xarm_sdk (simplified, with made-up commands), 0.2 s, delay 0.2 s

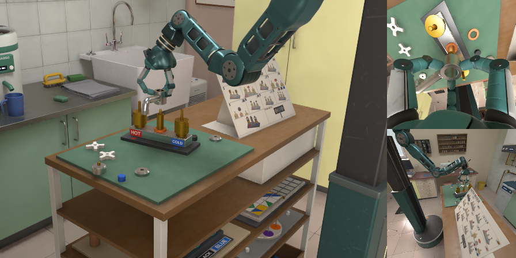R 584 15 178, 0 0 -100, -66 -75 0, 34, tips 0 -26 136, 22 13 135, -22 13 135. Base. Camera -417 900 568, 65 -68 -35, -71 -70 4
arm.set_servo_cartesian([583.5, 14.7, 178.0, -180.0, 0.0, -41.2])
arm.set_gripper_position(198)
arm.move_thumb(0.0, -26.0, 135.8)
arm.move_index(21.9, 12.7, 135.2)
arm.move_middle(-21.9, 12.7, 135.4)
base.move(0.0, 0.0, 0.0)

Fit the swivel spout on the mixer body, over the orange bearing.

arm.set_servo_cartesian([582.2, 14.0, 149.1, -180.0, 0.0, -41.7])
arm.set_gripper_position(113)
arm.move_thumb(0.0, -10.0, 125.3)
arm.move_index(1.0, 0.7, 119.5)
arm.move_middle(-0.9, 0.7, 119.5)
